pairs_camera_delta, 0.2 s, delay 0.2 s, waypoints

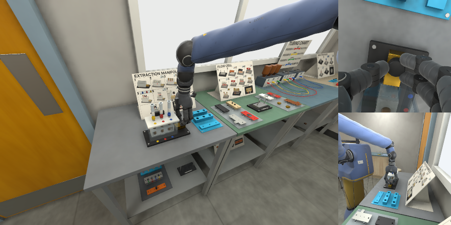R 74 44 661, 0 83 56, 50 48 -72, 15, tips 0 -20 176, 15 17 178, -15 18 178. Base. Head -1 34. Camera 1376, 0 -82 -57

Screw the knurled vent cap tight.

position x=-1 y=+0 z=+0 rotation rx=+0.0 ry=-0.9 rz=-0.6 grip=+3 thumb thumb_x=+0 thumb_y=-2 thumb_z=+0 index index_x=+0 index_y=+2 index_z=+0 middle middle_x=+0 middle_y=+2 middle_z=+0 | base forward=+0 left=+0 turn_left=+0.1 | head pan=+0.1 tilt=+0.0
